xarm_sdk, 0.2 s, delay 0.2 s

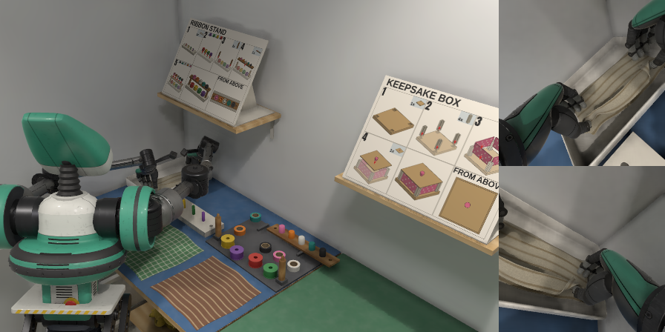R 789 -285 30, 8 8 -99, 86 51 11, 26, tips 15 26 124, 21 67 125, 4 68 125, -13 68 121, -28 70 109. L 669 -138 33, 11 -10 -99, -91 -41 -6, 26, tips 15 -26 125, 21 -67 125, 4 -67 126, -13 -68 122, -27 -70 109. Base. Camera -1272 -533 1165, 88 0 -47, 1 -100 1
right.set_servo_cartesian([789.2, -284.7, 29.9, 173.7, -1.9, 120.8])
right.set_gripper_position(234)
right.move_thumb(14.8, 26.1, 124.1)
right.move_index(21.2, 67.4, 125.4)
right.move_middle(4.0, 67.7, 125.0)
right.move_ring(-12.6, 68.0, 121.5)
right.move_little(-27.9, 70.0, 109.3)
left.set_servo_cartesian([668.6, -137.6, 33.1, -176.5, -7.8, -66.0])
left.set_gripper_position(233)
left.move_thumb(15.1, -25.8, 124.8)
left.move_index(20.9, -67.1, 125.2)
left.move_middle(3.9, -67.3, 125.6)
left.move_ring(-12.7, -68.1, 122.0)
left.move_little(-27.2, -69.7, 108.9)
base.move(0.0, 0.0, 0.0)

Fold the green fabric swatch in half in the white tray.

right.set_servo_cartesian([788.2, -282.6, 70.8, 173.3, -1.7, 120.3])
right.set_gripper_position(236)
right.move_thumb(14.8, 26.2, 124.1)
right.move_index(21.3, 67.3, 125.4)
right.move_middle(3.9, 68.6, 125.1)
right.move_ring(-12.7, 68.1, 121.5)
right.move_little(-27.8, 69.3, 109.3)
left.set_servo_cartesian([666.6, -136.0, 72.8, -176.4, -7.9, -67.0])
left.set_gripper_position(232)
left.move_thumb(15.1, -26.0, 124.8)
left.move_index(21.1, -67.9, 126.0)
left.move_middle(3.9, -67.8, 125.4)
left.move_ring(-12.6, -68.2, 121.9)
left.move_little(-27.6, -69.0, 109.6)
